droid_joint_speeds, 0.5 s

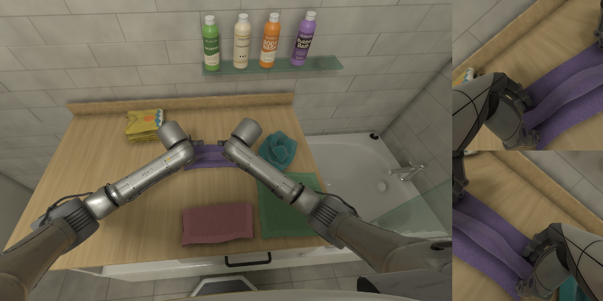R joints 28 14 -39 91 8 -81 47, 654 -93 891, -17 1 -99, 99 -1 -17, 47, tips 13 19 134, 25 82 135, 6 82 135, -11 83 131. L joints 34 25 -51 92 18 -77 58, 661 109 890, -17 -1 -99, -99 0 17, 46, tips 14 -20 134, 25 -82 135, 7 -82 135, -11 -82 131. Torso joints 896. Base. Head -5 52. Camera 164 -6 1587, 59 -5 -80, -8 -100 0

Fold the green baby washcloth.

[-0.10, 0.01, -0.01, 0.17, 0.00, -0.14, 0.00, 0.59, 0.000, 0.002, 0.000, 0.000, -0.002, 0.000, 0.000, -0.002, 0.000, 0.000, -0.002, 0.000, -0.09, 0.03, 0.00, 0.19, -0.01, -0.13, 0.03, 0.61, 0.001, -0.009, 0.000, 0.000, 0.006, 0.000, 0.000, 0.003, 0.000, 0.000, 0.008, 0.000, 0.000, 0.000, 0.000, 0.000, 0.00, 0.00]
